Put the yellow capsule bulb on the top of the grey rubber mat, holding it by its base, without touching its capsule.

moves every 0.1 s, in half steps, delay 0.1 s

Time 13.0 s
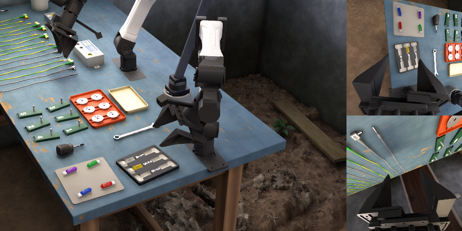C533 R402741728452579461545484412075 L496730584444583494473489596075

hold
L497502501498506499500
L495502502493512497500
L492504503489522495500
L488506504485528494500
L488508504483534493500
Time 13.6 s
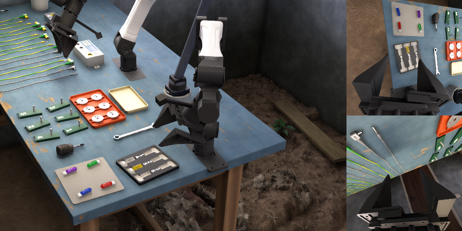C533 R402741728452579461545484412075 L495731584444583495480493598075

L486506503478538491500
L487508501476542490500
L485508500476544490500
L485510500476544490500
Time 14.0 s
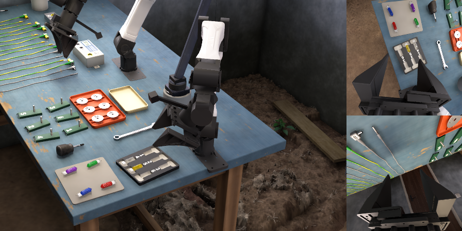C533 R402741728452579461545484412075 L493733586447585498502504600075

L485510500475544492500
L484510502475544492500
L484510502476544490500
L484510502476544490500
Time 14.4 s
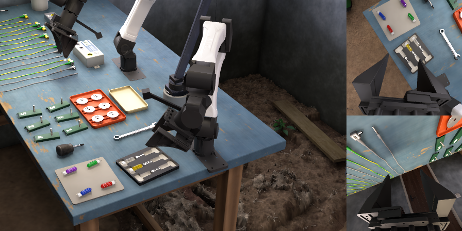C533 R402741728452579461545484412075 L490735587451587500527516595075

L484512502476544490494
L485514500475544492500
L484514502475544492490
L483512499475544492500
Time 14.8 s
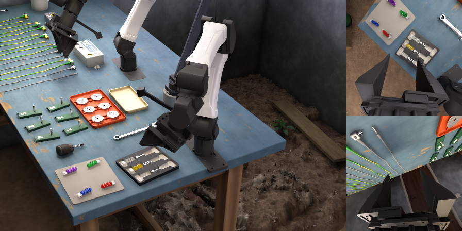C533 R402741728452579461545484412075 L487737588455589501551525582063

L483512499475544492493
L483514499476544490500
L485514500476544490493
L485514500475544492500
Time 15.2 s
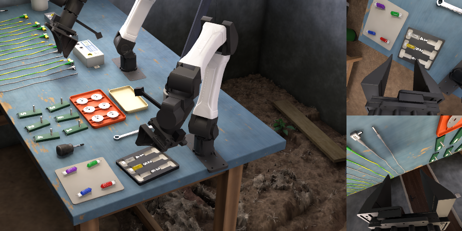C533 R402741728452579461545484412075 L484740589459591500571532563049

L486514498475544492493
L484514498475544492500
L484516498475544492493
L484518498475544492500
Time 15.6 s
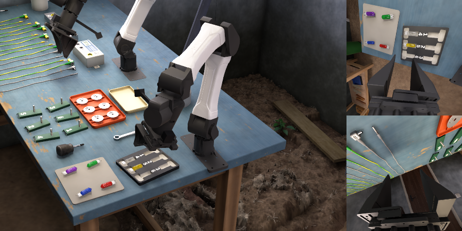C533 R402741728452579461545484412075 L482743590463593498585535539035

L484516496475544492494
L484516496475544492500
L484518498475544492493
L484516498477544493500
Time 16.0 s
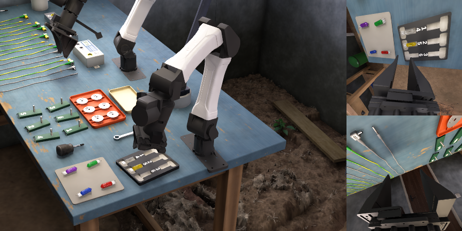C533 R402741728452579461545484412075 L480747590467594495594533511022

L484516498477544493500
L484518498477544493500
L484518496475544492500
L484520496475544492500
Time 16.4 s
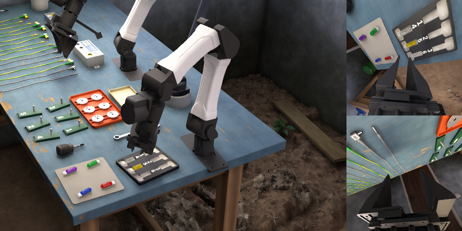C533 R402741728452579461545484412075 L478750591469595491594529483022

L486522498477544493500
L487524501478544491500
L490528503479544489500
L492530503479544489500
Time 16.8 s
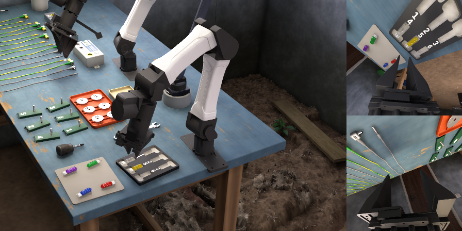C533 R402741728452579461545484412075 L475753590469594485587521456022

L494530504479544489500
L495528502480542490500
L495528502480540490500
L495524502481536492500
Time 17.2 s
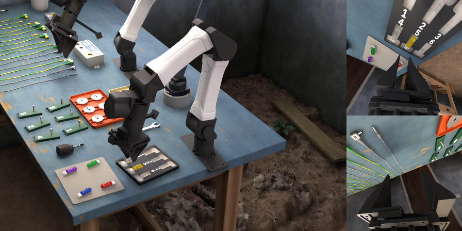C533 R402741728452579461545484412075 L474757591470594481574510434022

L497522501485530494500
L500518500490522494500
L500514500492516494500
hold
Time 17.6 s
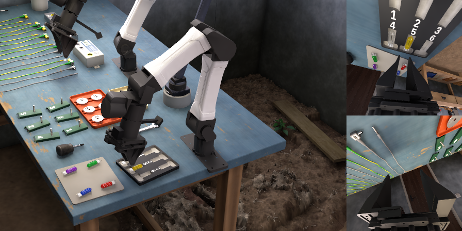C533 R402741728452579461545484412075 L473759591469593478563503422022

hold
hold
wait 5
L503514499496504500500
L502520496492504503500
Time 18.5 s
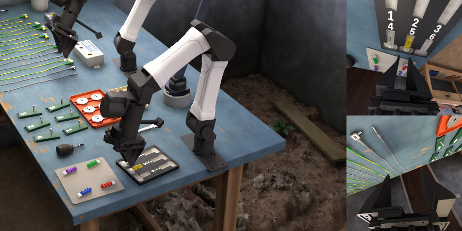C533 R402741728452579461545484412075 L472760591469592477561501421022

L502524496491504505500
L500522496493504508500
L499518497
L499516497
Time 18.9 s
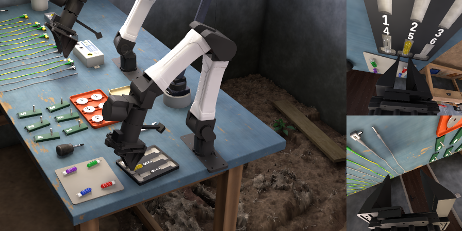C533 R402741728452579461545484412075 L473764591466591475559500419022

L500514500
L500512500
hold
L502506501498500499500
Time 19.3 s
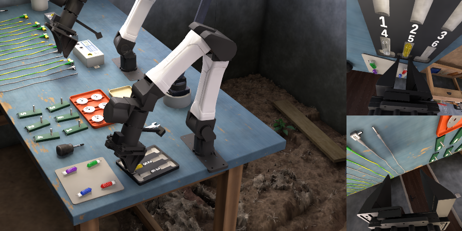C533 R402741728452579461545484412075 L472765590465590474559500419022

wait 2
L502504501500500500497
L500502500
L499502502500500500497
hold
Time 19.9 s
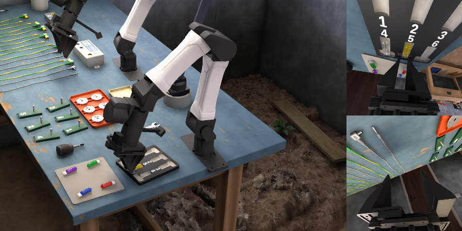C533 R402741728452579461545484412075 L472765590465590474559500419018

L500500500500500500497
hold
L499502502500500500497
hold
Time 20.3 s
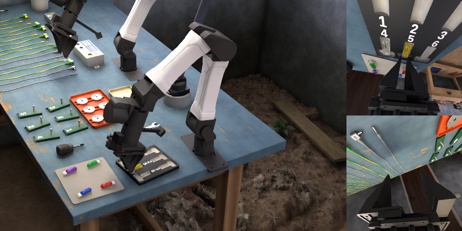C533 R402741728452579461545484412075 L472765590465590474559500419013

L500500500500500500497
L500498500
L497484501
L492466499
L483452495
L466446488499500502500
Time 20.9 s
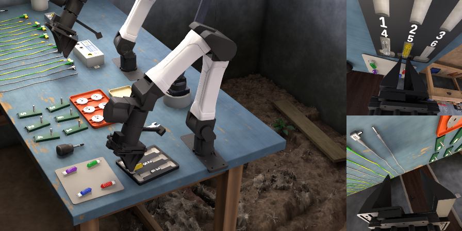C533 R402741728452579461545484412075 L472763590466591475559500419013

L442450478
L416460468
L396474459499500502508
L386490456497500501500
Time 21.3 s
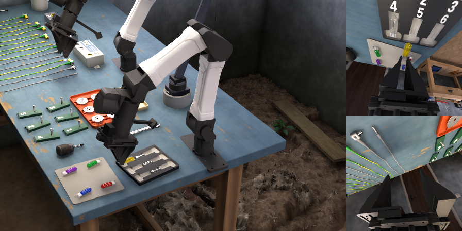C533 R402741728452579461545484412075 L462755586464590474559500419013

L387504458497500501508
L394516463
L416524472
L439528479
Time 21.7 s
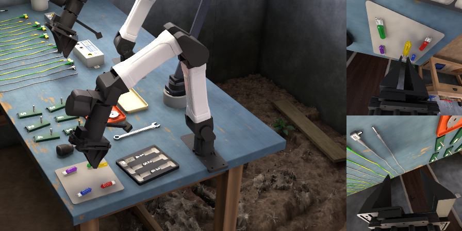C533 R402741728452579461545484412075 L443756580463589474559500419013

L469534492502500496500
L487536499502498496500
L496526500502498496500
hold
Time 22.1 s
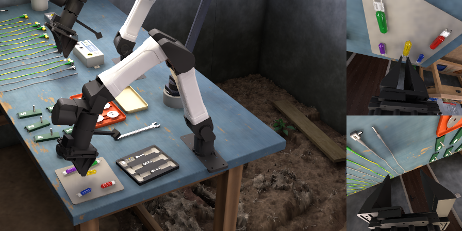C533 R402741728452579461545484412075 L439761578465590475559500419013

hold
hold
L499518502
L501528503
L504532502
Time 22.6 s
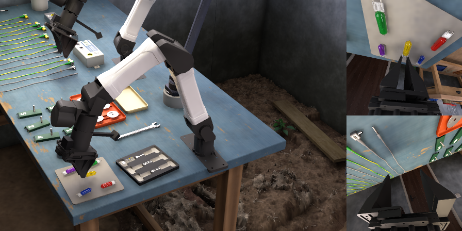C533 R402741728452579461545484412075 L438762578465590474559500419013

L504530502
L504526502
L504526502
hold
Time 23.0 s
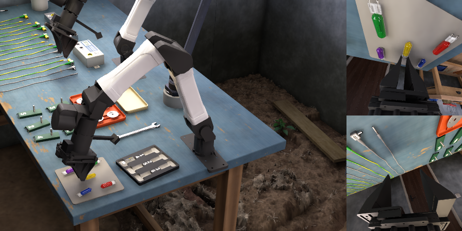C533 R402741728452579461545484412075 L438765578464590474559500419013

hold
hold
L506518502502500494519
hold
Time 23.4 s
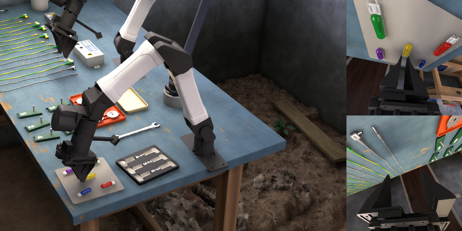C533 R402741728452579461545484412075 L438765578464590474559500419015

L505518504
hold
L504500502
L506480502
L507454505502500496512
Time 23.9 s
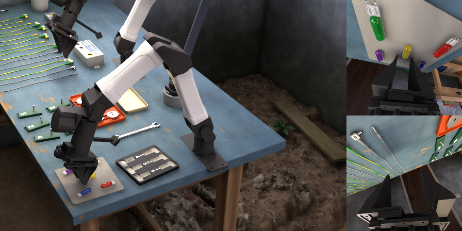C533 R402741728452579461545484412075 L439766578465590475559500419032

L506426507
L511406509497500503536
L517398516
L524406521498500506510
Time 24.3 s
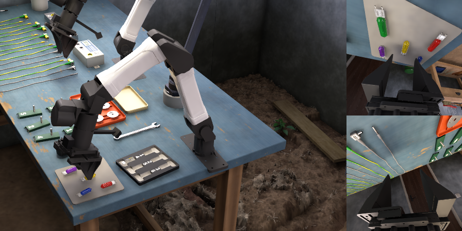C533 R402741728452579461545484412075 L441756580468591476559499419074

L525424523
L522446520
L512466513
hold
